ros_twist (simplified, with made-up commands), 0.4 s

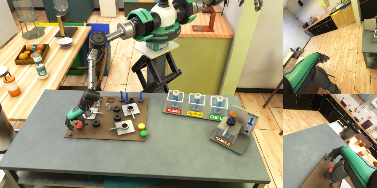R 217 -806 70, -1 1 -100, -54 -84 -1, 40, tips 15 19 125, 24 74 125, 6 74 125, -10 40 66, -21 38 59. L 380 399 465, 0 0 -100, -100 0 0, 96, tips 15 12 123, 21 -106 124, 4 -106 125, -13 -107 122, -28 -104 102. Base. Camera 1083 -1080 985, -59 49 -64, 65 76 -1

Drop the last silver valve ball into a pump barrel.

right_twist: {linear: {x: -0.053, y: -0.082, z: -0.047}, angular: {x: -0.01, y: -0.01, z: -0.04}}
right_gripper: {position: 0.040}
right_thumb: {thumb_x: 0.000, thumb_y: 0.000, thumb_z: 0.000}
right_index: {index_x: 0.000, index_y: 0.000, index_z: 0.000}
right_middle: {middle_x: 0.000, middle_y: 0.000, middle_z: 0.000}
right_ring: {ring_x: 0.000, ring_y: 0.000, ring_z: 0.000}
right_little: {little_x: 0.000, little_y: 0.000, little_z: 0.000}
left_twist: {linear: {x: 0.000, y: 0.000, z: 0.000}, angular: {x: 0.00, y: 0.00, z: 0.00}}
left_gripper: {position: 0.096}
left_thumb: {thumb_x: 0.000, thumb_y: 0.000, thumb_z: 0.000}
left_index: {index_x: 0.000, index_y: 0.000, index_z: 0.000}
left_middle: {middle_x: 0.000, middle_y: 0.000, middle_z: 0.000}
left_ring: {ring_x: 0.000, ring_y: 0.000, ring_z: 0.000}
left_little: {little_x: 0.000, little_y: 0.000, little_z: 0.000}
cmd_vel: {linear: {x: 0.000, y: 0.000}, angular: {z: 0.000}}
